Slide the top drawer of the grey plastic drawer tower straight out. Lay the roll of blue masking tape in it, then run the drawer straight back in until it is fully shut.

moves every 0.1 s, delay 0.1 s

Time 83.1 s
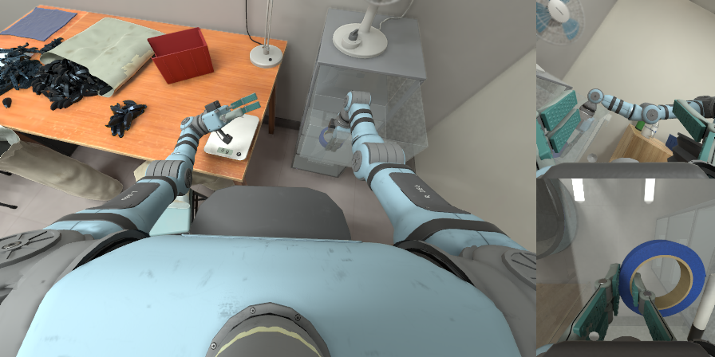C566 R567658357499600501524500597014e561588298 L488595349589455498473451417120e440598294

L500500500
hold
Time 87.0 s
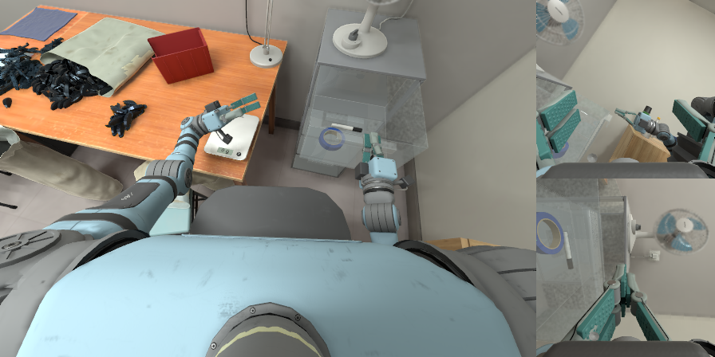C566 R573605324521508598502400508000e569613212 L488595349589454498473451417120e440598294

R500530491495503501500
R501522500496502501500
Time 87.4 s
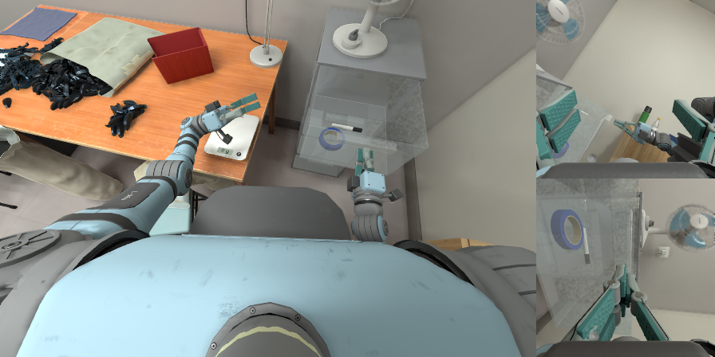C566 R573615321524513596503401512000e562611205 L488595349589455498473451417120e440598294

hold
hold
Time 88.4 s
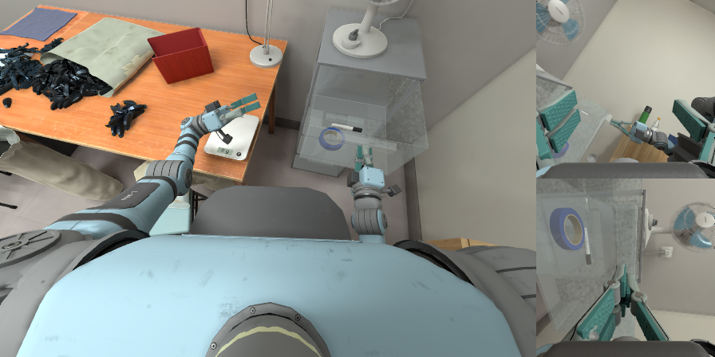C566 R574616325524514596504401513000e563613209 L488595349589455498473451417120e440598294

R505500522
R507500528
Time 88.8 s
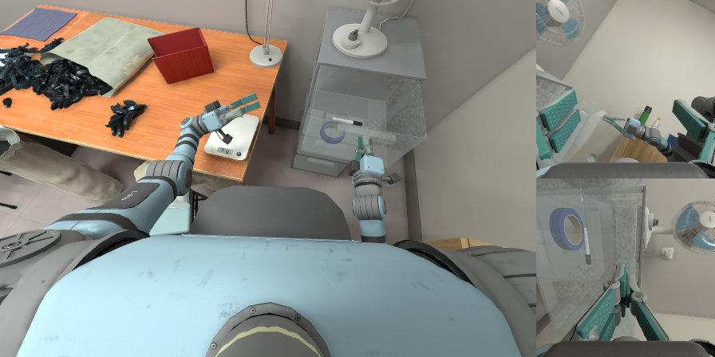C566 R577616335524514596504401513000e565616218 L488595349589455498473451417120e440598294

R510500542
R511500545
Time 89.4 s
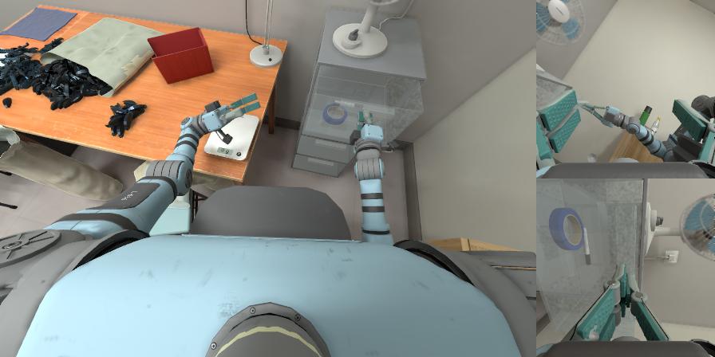C566 R583616362524513596504401513000e568618245 L488595349589455499473451417120e440599294

R511500545
R510500544
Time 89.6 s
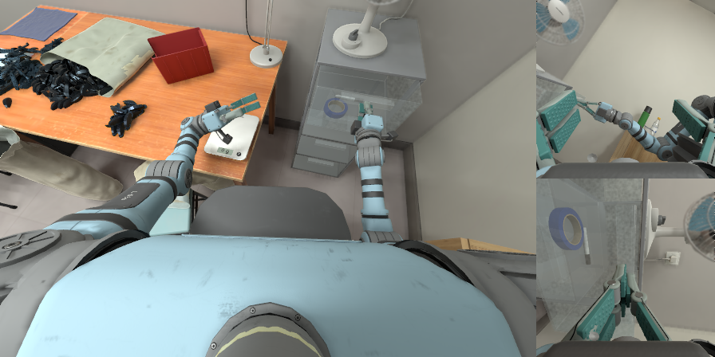C566 R586616371524513596503401513000e569616254 L488595349589455499473451417120e440599294

R510500542
R509500538
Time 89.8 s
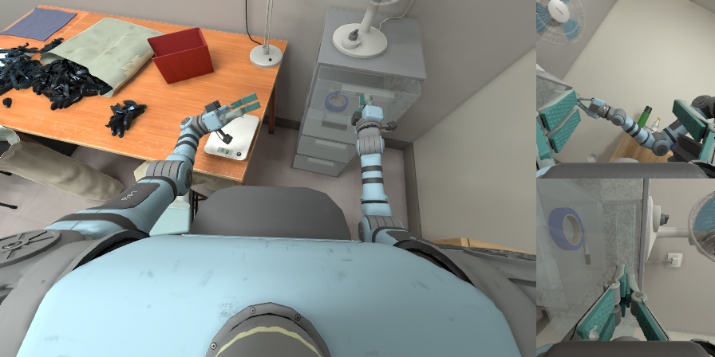C566 R588616380524513596503401513000e569614263 L488595349589455499473451417120e440599294

R507500533
R506500527
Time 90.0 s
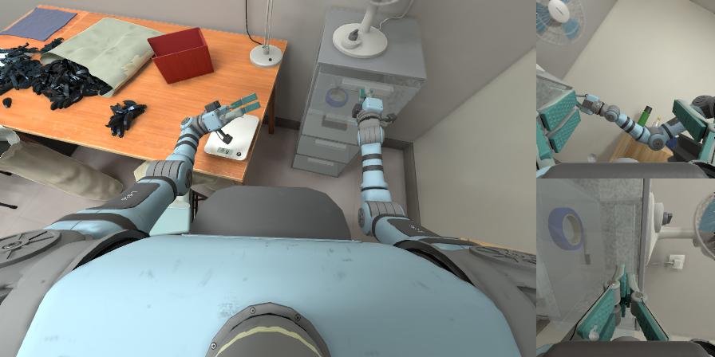C566 R590616388524513596503401513000e569610271 L488595349589455499473451417120e440599294

R505500521
R503501515
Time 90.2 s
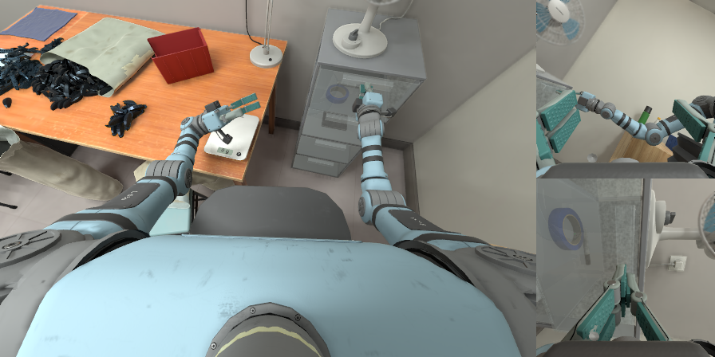C566 R591616393524513596504401513000e569607277 L488595349589455499473451417120e440599294

R502501509
R501501506
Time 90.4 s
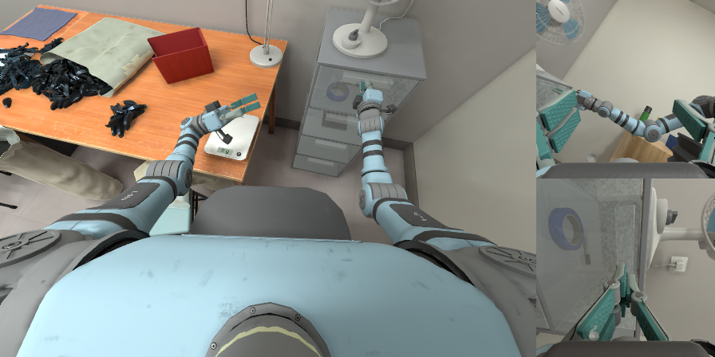C566 R592616396524513596504401513000e569604281 L488595349589455498473451417120e440598294

R500500504
R501500504
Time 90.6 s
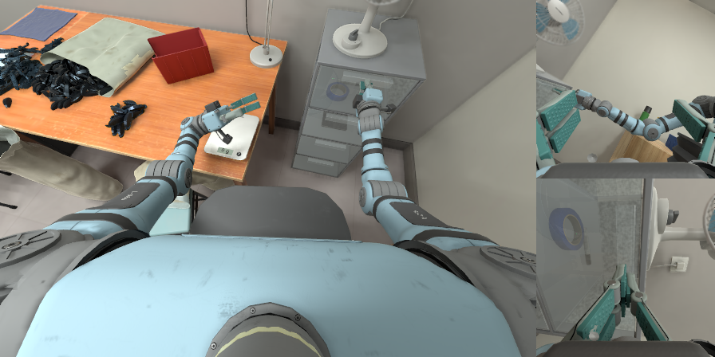C566 R592616397524514596504401513000e569603282 L488594349589455498473451417120e441598294

hold
hold
R500500500
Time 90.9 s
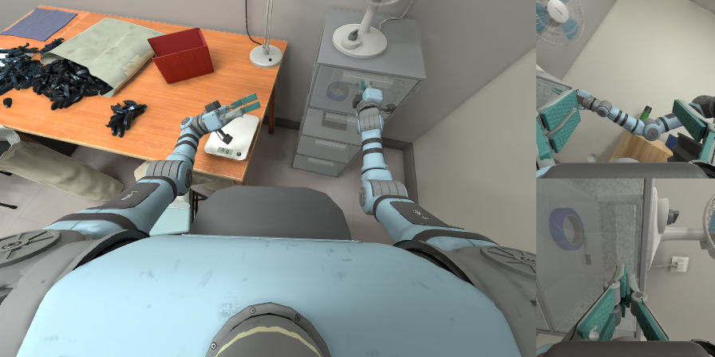C566 R592616397524514596504401513000e569603283 L488594349589454498473451417120e441598294

R499500496500500500540
R497500487500500500540
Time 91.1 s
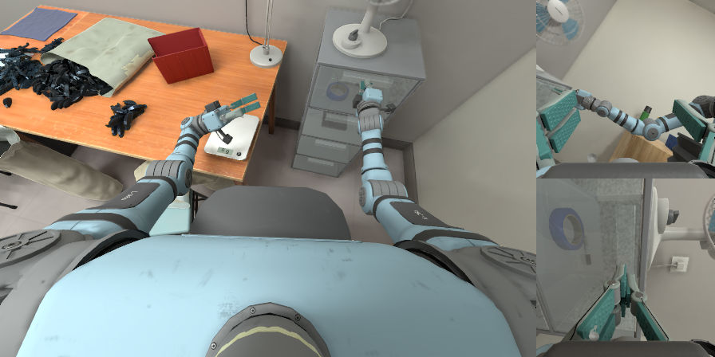C566 R592616397524514596504401513000e569603282 L488594349589454498473451417120e440598294

R494500477500500500540
R492499468500500499540
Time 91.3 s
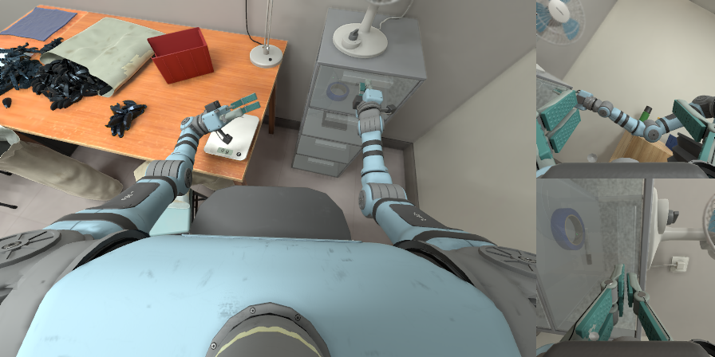C566 R591616394524514596504401514010e569605279 L488595349589455498473451417120e440598294

R492499464501500499540
R492500465501500500540
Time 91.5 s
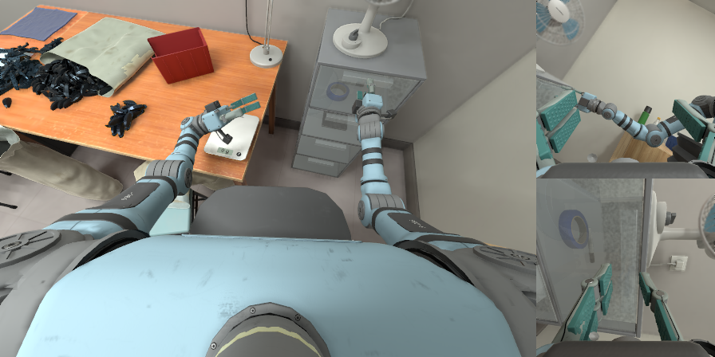C566 R590616388524514596503401514049e569609273 L488595349589454498473451417120e440598294

R493500471501500500540
R495500478500500500540
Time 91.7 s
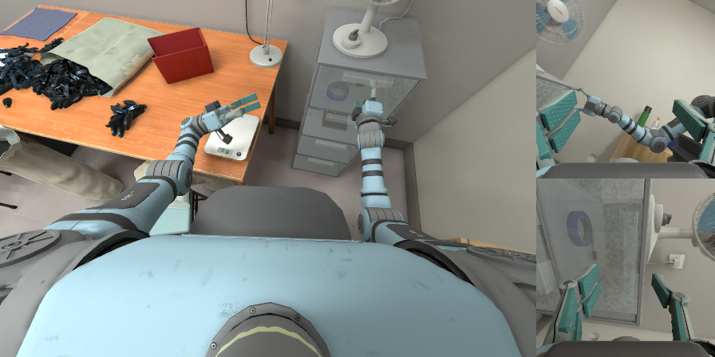C566 R588616381524514596503401514080e569613266 L488595349589454498473451417120e440598294

R497500486
R498500493
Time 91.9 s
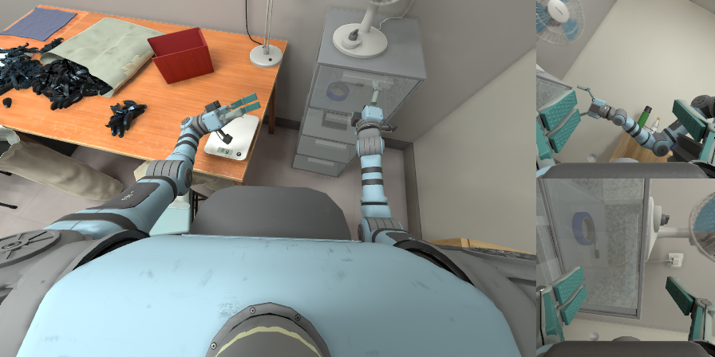C566 R587616376524514596503401514116e569614261 L488595349589454498473451417120e440598294

hold
hold
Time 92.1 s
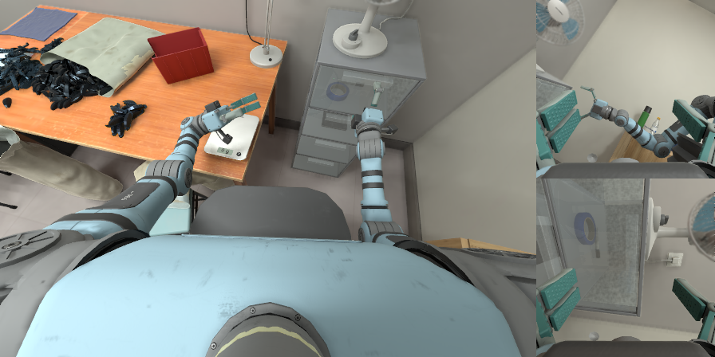C566 R586616374524514596503401514120e569615260 L488595349589455498473451417120e440598294

hold
hold
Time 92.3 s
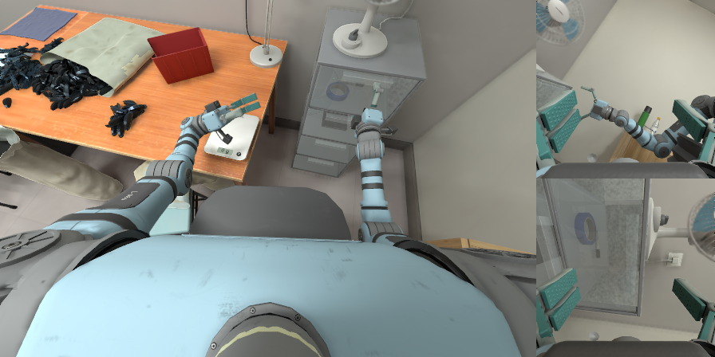C566 R586616374524514596503401514120e569615259 L488595349589455498473451417120e440598294

hold
hold
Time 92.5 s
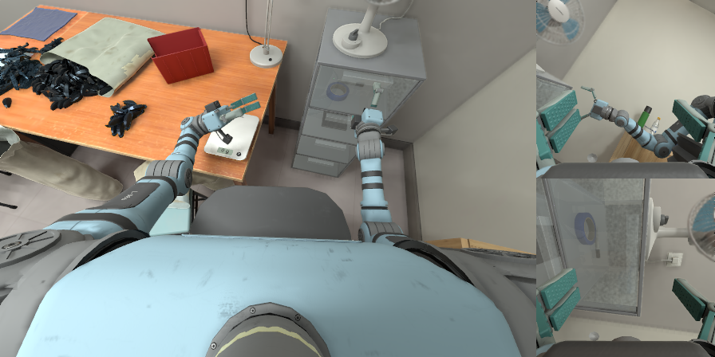C566 R586616374524514596503401514120e569615259 L488595349589455498473451417120e440598294

hold
hold
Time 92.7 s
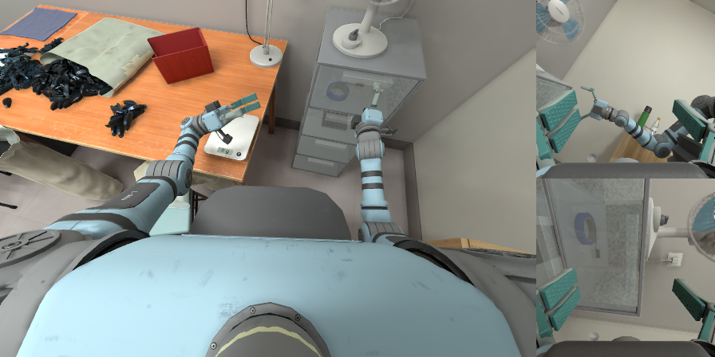C566 R586616374524514596503401514120e569615259 L488595349589455498473451417120e440598294

hold
hold
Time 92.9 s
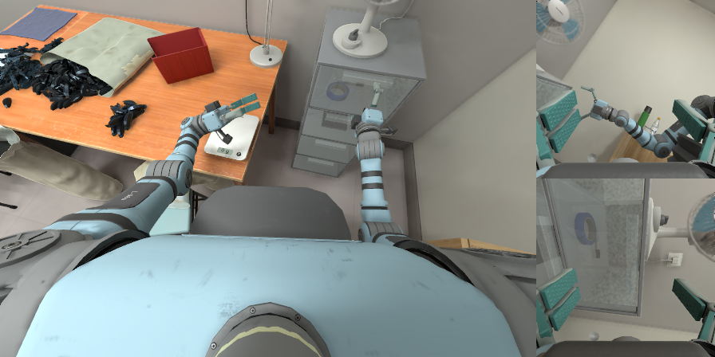C566 R586616374524514596503401514120e569615259 L488595349589455498473451417120e440598294

done
